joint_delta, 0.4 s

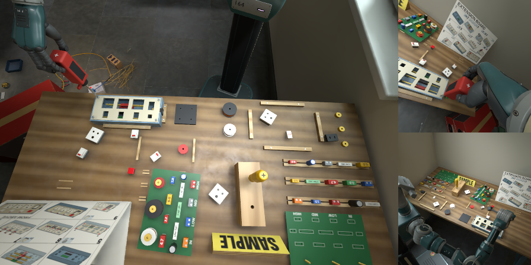R joints 65 72 -38 91 82 -79 0, 558 -404 243, 3 0 -100, 97 23 3, 35, tips 15 20 125, 23 70 125, 5 70 125, -10 43 56, -21 42 51. Torso joints 641. Base. Camera 734 94 667, -30 -12 -95, -40 92 1

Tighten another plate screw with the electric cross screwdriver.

R490499497496499511496485t505542484i498479493m500479491r500500500l500500500
